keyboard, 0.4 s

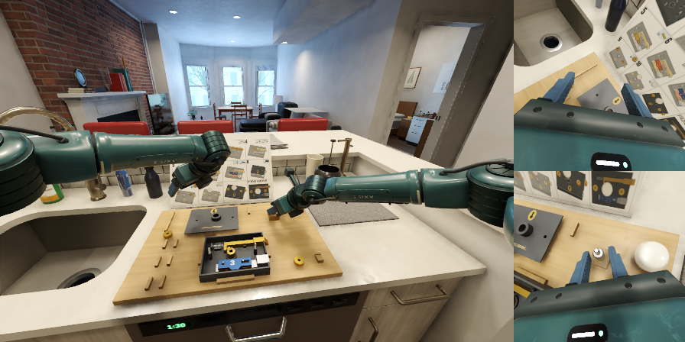R 63 387 529, -43 71 56, 79 0 61, 32. L -212 272 489, -56 71 43, 61 -1 79, 86. Base. Camera 1359, 0 41 91, 100 0 0

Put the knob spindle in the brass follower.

R> x32
